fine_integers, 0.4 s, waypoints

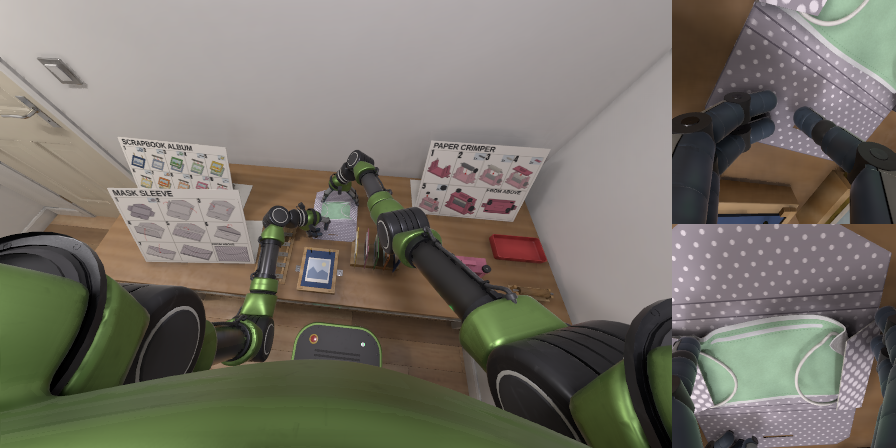R 676 48 26, 0 -2 -100, 5 -100 2, 126, tips 0 -75 146, 12 74 147, -12 75 147. L 526 110 21, 18 -33 -93, 45 -81 37, 13, tips 0 16 145, 12 -14 146, -12 -14 146. Base. Head 6 60. Camera 100 8 826, 49 5 -87, 10 -99 0
67594,4843,2638,31237,760,-11,12610,0,-7481,14556,1151,7423,14663,-1152,7459,14652,52634,10953,2071,26799,6946,1382,1275,0,1602,14543,1151,-1386,14606,-1152,-1380,14601,0,0,0,1028,10479

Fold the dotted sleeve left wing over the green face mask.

67255,5502,2507,31205,1308,-34,12610,0,-7581,14556,1151,7373,14629,-1151,7264,14729,52649,10883,1874,26804,6858,1387,1583,0,1610,14540,1151,-1681,14701,-1152,-1582,14703,22,-47,1,881,10468
